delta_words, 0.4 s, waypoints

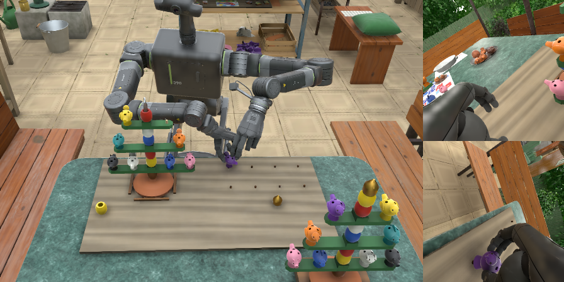R 82 938 1072, 17 91 -37, 91 0 42, 29, tips 16 26 124, 24 69 125, 5 71 125, -10 40 62, -21 39 56. L 101 815 972, -22 97 -11, 30 17 94, 50, tips 15 -14 124, 24 -79 126, 6 -80 126, -10 -40 66, -22 -39 60. Base. Camera 999, 1 63 78, 100 -2 0

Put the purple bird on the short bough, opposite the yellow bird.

R left 40 up 60 away 30 cw 8 close 15t500513497i499494499m500490498r500500496l500500497 L away 1 close 1t500501500i500500500m500499500r500500500l500500500 B500500500
